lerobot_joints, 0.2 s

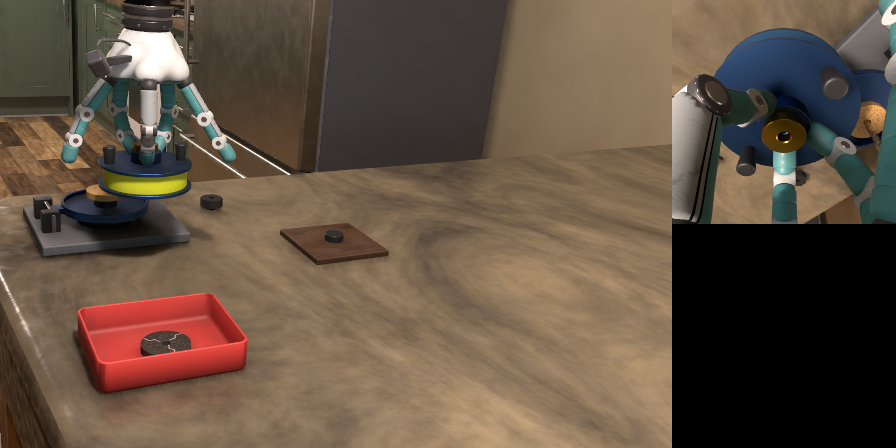R joints -2 22 126 0 32 -58, 479 14 154, 0 0 -100, 50 86 0, 30, tips 0 -22 145, 90 -30 145, 13 19 146, -14 20 146, -100 -32 140. Torso joints 865. Base. Camera -59 -788 421, 71 62 -34, 68 -72 10
{"j1.pos": -1.7, "j2.pos": 22.4, "j3.pos": 125.7, "j4.pos": 0.0, "j5.pos": 31.9, "j6.pos": -58.0, "grip.pos": 19, "thumb_x.pos": 0.0, "thumb_y.pos": -22.2, "thumb_z.pos": 145.4, "index_x.pos": 89.9, "index_y.pos": -29.5, "index_z.pos": 144.5, "middle_x.pos": 13.5, "middle_y.pos": 19.3, "middle_z.pos": 145.7, "ring_x.pos": -13.6, "ring_y.pos": 19.7, "ring_z.pos": 146.0, "little_x.pos": -99.7, "little_y.pos": -32.1, "little_z.pos": 140.2, "t1.pos": 864.6, "forward.pos": 0.0, "left.pos": 0.0, "turn_left.pos": 0.0}

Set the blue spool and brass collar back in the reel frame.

{"j1.pos": -7.4, "j2.pos": 20.0, "j3.pos": 123.9, "j4.pos": 0.4, "j5.pos": 36.1, "j6.pos": -52.6, "grip.pos": 10, "thumb_x.pos": 0.0, "thumb_y.pos": 8.5, "thumb_z.pos": 123.6, "index_x.pos": 90.1, "index_y.pos": -29.7, "index_z.pos": 144.6, "middle_x.pos": -3.6, "middle_y.pos": -5.0, "middle_z.pos": 127.7, "ring_x.pos": 2.9, "ring_y.pos": -4.7, "ring_z.pos": 127.9, "little_x.pos": -100.0, "little_y.pos": -32.1, "little_z.pos": 140.2, "t1.pos": 864.7, "forward.pos": 0.0, "left.pos": 0.0, "turn_left.pos": 0.0}
